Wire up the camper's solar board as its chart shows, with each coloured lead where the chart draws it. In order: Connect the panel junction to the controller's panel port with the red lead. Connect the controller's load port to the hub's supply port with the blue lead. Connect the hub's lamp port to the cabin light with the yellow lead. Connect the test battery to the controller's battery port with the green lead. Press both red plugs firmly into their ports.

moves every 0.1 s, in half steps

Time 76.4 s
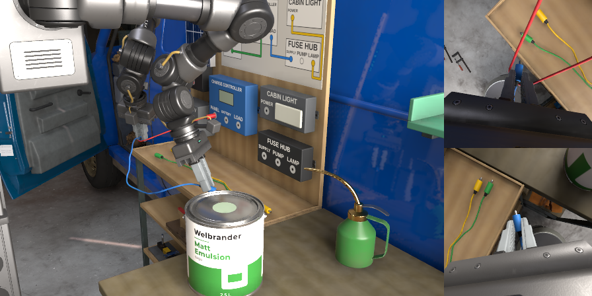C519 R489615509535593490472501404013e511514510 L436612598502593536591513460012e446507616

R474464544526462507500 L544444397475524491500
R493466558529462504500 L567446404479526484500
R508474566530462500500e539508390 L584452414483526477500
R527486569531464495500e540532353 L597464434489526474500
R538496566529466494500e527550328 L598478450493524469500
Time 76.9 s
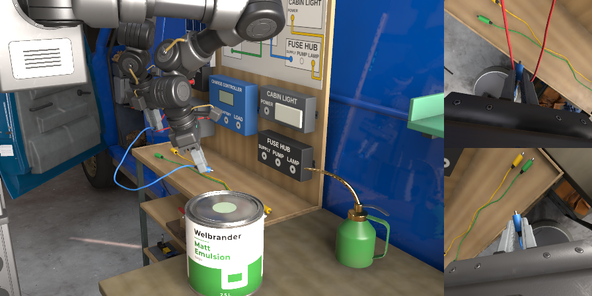C519 R487608524531592523504523403013e518513492 L453599580523595522580494440012e448496610

R545504564528470493500e514564319 L597490466497522468500
R552508565526472491500e493570328 L595496480501520466500
R558512565526474489500 L594500490504520466500e502532507
R569516570528472487500 L603506496505520461500e495540517
R579520576529472486500 L616510502505522459500e488554538
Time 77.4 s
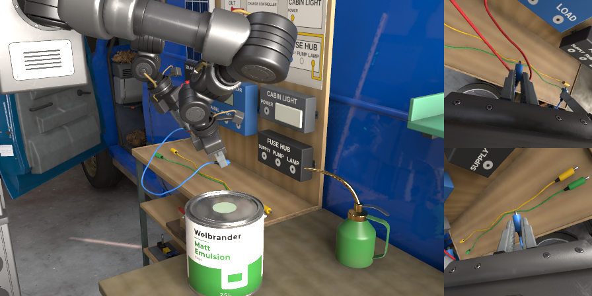C519 R500611540529582548529541413013e516528456 L477598576551584517564476427012e448500611

R585518576526474486500 L617510510505520461500e480560555
R582516568521480489500 L604508515504516469500
R565510550514488494500 L582504514500510479500
R549506533508494497500 L561500506498508487500
R529502513 L537500495
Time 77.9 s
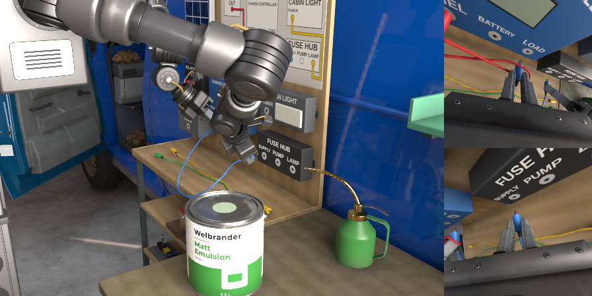C519 R517614555527572564544549425013e514534454 L498599582570570515550468420012e444508620

L520500486
R503502497
hold
hold
L508502483
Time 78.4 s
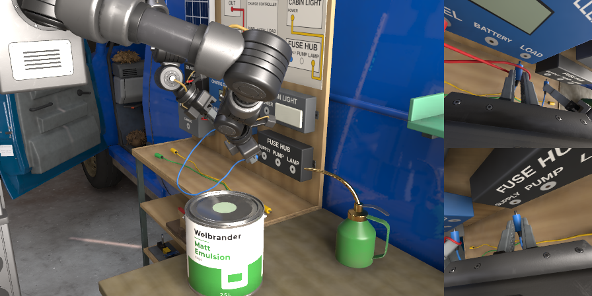C519 R519614556527572564545550426013e514534455 L500599583570570515550468419012e444508621

R503502497 L508502483
R504502496
R505502494
R505502494
hold
hold
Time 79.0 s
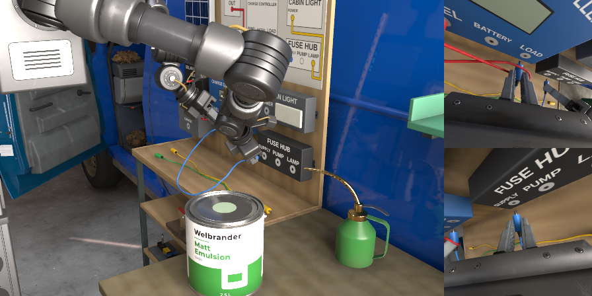C519 R519614556527572564545550426013e514534454 L500599583570570515549468419012e444508621

R507500498 L516502476
R510498498 L522502472
R510498498
L515504474
hold
hold
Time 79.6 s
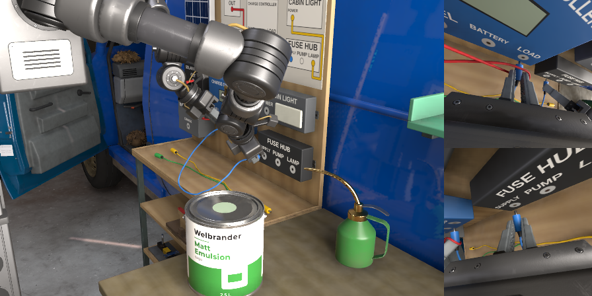C519 R520614556527572564545550426013e514534455 L501598582570570516550468420012e445508619

L511504472
hold
hold
R508504497 L517506472
R511504499 L521506473
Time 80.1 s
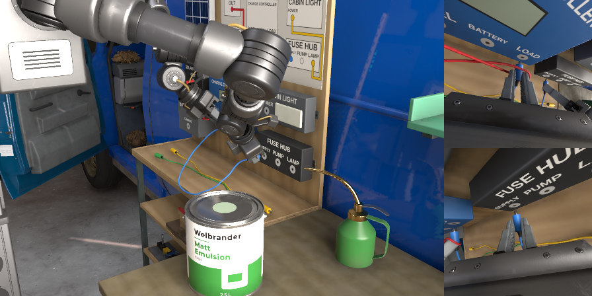C519 R520614556527572564545550426013e514534455 L502598582570570516550468419011e445508619

R513504501 L523506475
R511502499 L521506473
R511502499 L520506475
R510502498 L520506475
R511502499 L521504476
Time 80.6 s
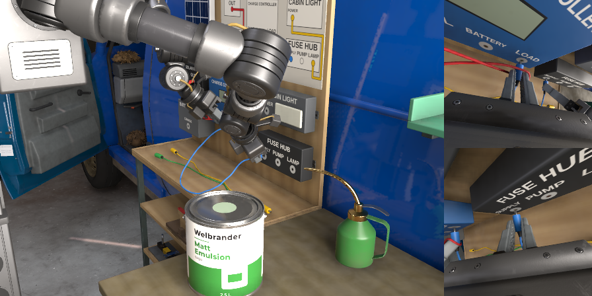C519 R522614557527572564545550426013e514534456 L503599583570570517550469419011e445508619

R514502499 L526504477
R517502502 L527504479
R523502504501500499500 L532506483494504497500
R532502510503502497500 L542506489497504495500
R542502516504504496500 L552506496497502492500
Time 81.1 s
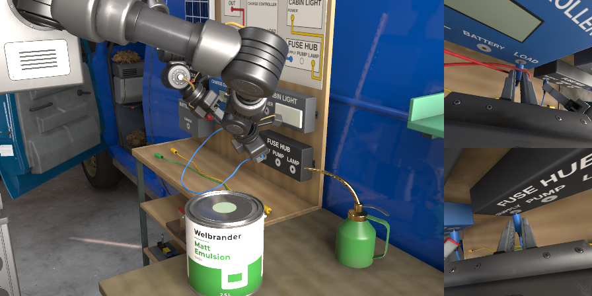C519 R523614558527572564545549426013e515534457 L505598583569570516550470419011e445508619

R551502521 L560506502
R557502526505506494500 L564508506495502490500
R557502526 L564508506
hold
L563510505498500490500
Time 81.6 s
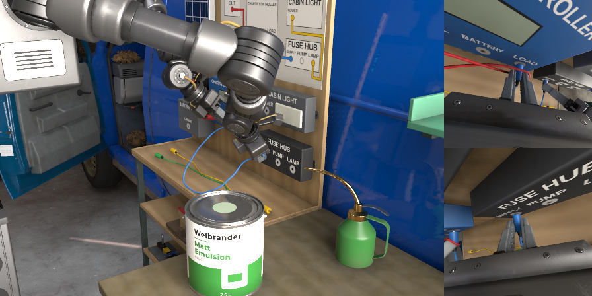C519 R524614558527572564546549425013e515534459 L505598584569570516550469419011e444508620

hold
hold
hold
hold
R554502524 L563510505499498486500
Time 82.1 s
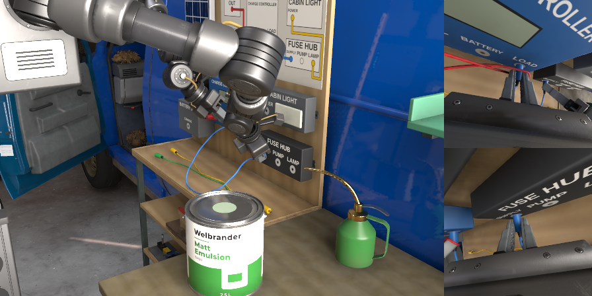C519 R524614558527572564546549426013e515534459 L506598584570570516550469419011e444508620

R558502528508506494500 L566512508502498483500
L566512508502498483500
hold
hold
R542502519507506495500e500500506 L551510497495502493500
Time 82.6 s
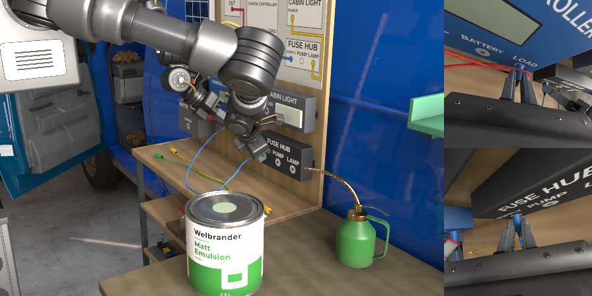C519 R524614558527572564546549426013e515534459 L506598584572567519550469419011e445510619

R526504510504504498500e500498497 L533510487494502495500
R511504502503502500500e500498492 L520512478493504496500
R501506496e498502490 L510512471
R498506496501500501500 L508512470493504499500
R500506494501500501500 L510510468
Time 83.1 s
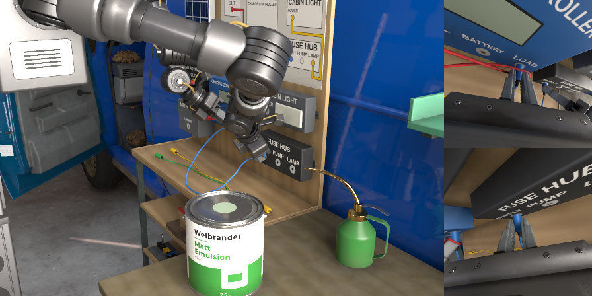C519 R524614559528572564545549426013e515533458 L506599584573566519550469419011e445510619

hold
hold
hold
R503502494500500500500 L504500493500500500500 B500500500
hold
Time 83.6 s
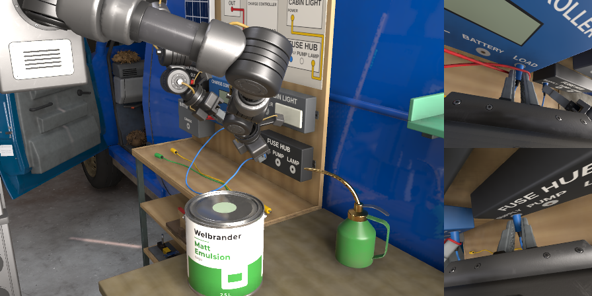C519 R524614559528571564545550426013e515533457 L506598584573566520550470419011e445511619

R504502493 L504500493
hold
R501500499500500500500 L500500497500500500500
hold
hold
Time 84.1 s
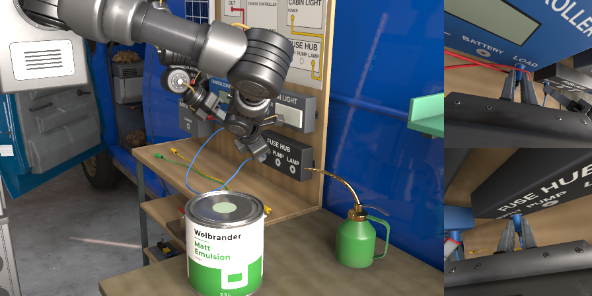C519 R524614558527571565546550426013e515533457 L506598584572566520549471418011e445510619

hold
hold
R500500500 L499498499500500500500 B500500500
hold
hold
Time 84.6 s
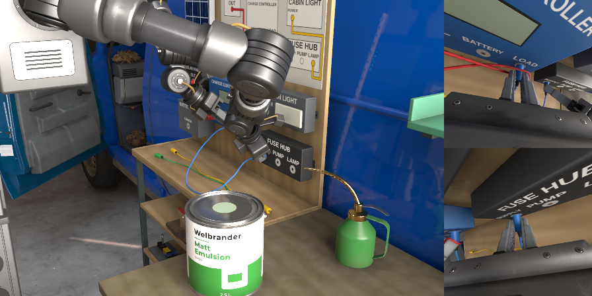C519 R524614558527571565546550426013e515533457 L506598584572566520549472418011e445510619

hold
R499500499500500500514 L501502493497498497516
R498502496 L506508478491500498500
R498504493499502501500 L510512468487502496500
L511510467489502498500
L512506468
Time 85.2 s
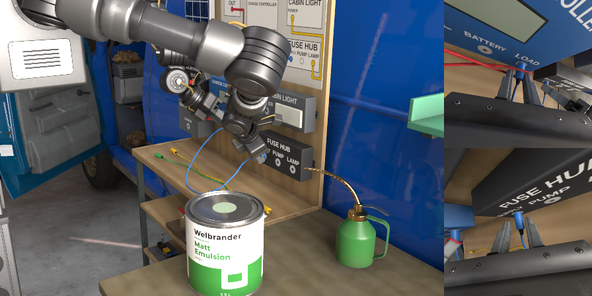C519 R523614559527572564545549426027e515533458 L505599584573566519550468419019e444511620

R508504491 L514506469494504500500
hold
L515504471
hold
hold
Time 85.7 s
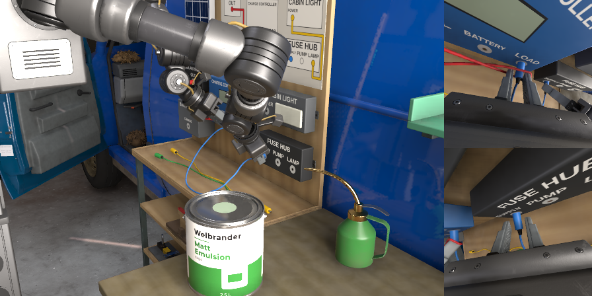C519 R524614558527572564545549426027e515533457 L505599584572567519550469419019e445511619

hold
hold
R504502496 L515504471
hold
hold
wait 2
